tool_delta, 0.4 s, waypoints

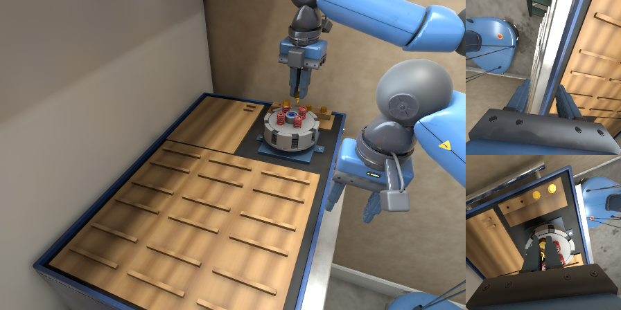R 142 350 657, 0 100 1, 84 0 -54, 13. L 174 395 327, -10 99 9, -93 -13 34, 52. Base. Camera 476, -4 64 77, 100 6 0

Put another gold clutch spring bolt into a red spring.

R451526476500500403494 L500501500 B500500500
